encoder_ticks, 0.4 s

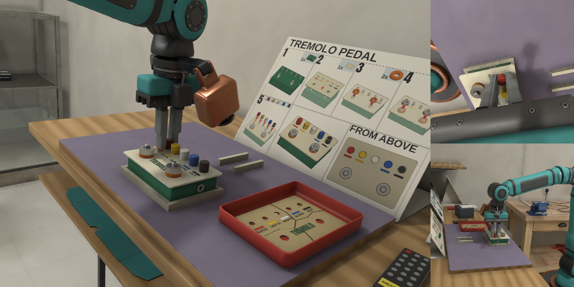R joints -20 2 102 0 77 102, 635 207 74, 0 0 -100, 99 14 0, 15. Camera 354 -377 312, 52 78 -34, 85 -52 11
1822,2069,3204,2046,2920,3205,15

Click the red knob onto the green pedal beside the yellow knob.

1821,2069,3202,2046,2922,3205,28
